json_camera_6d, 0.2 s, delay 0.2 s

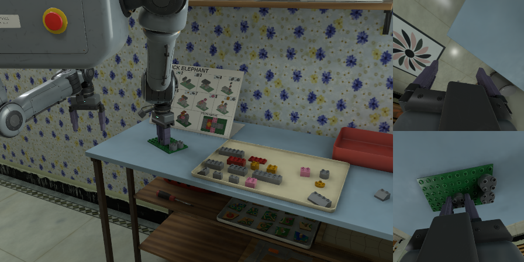R -135 37 1491, 1 92 38, 63 29 -72, 30. L -403 -17 1356, 1 92 38, 100 2 -7, 94. Base. Camera 626, -1 -92 -38
{"right": {"position": [-0.135, 0.037, 1.491], "rotation": [0.775, -0.249, 0.580, 0.631, 0.288, -0.720], "gripper": 0.030}, "left": {"position": [-0.403, -0.017, 1.356], "rotation": [0.076, -0.380, 0.922, 0.997, 0.018, -0.075], "gripper": 0.094}, "base": [0.000, 0.000, 0.000]}

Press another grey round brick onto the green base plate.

{"right": {"position": [-0.135, 0.038, 1.492], "rotation": [0.775, -0.247, 0.581, 0.631, 0.286, -0.721], "gripper": 0.045}, "left": {"position": [-0.403, -0.017, 1.355], "rotation": [0.076, -0.381, 0.922, 0.997, 0.018, -0.075], "gripper": 0.094}, "base": [0.000, 0.000, 0.000]}
